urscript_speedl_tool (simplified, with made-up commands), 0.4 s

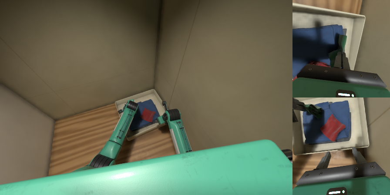R 112 744 379, -18 92 35, 89 0 45, 72. L -124 796 521, -13 83 54, -21 -55 81, 3. Base. Head -9 52. Camera 922, 0 79 62, 100 0 0

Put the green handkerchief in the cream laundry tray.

right: speedl(in_tool([0.000, 0.000, 0.000, 0.00, 0.00, 0.00]), a=5)
right: rq_move(87)
left: speedl(in_tool([0.005, -0.053, -0.001, -0.08, 0.01, 0.01]), a=5)
left: rq_move(246)
set_base([0.000, 0.000, 0.000])
set_head([0.00, 0.00])
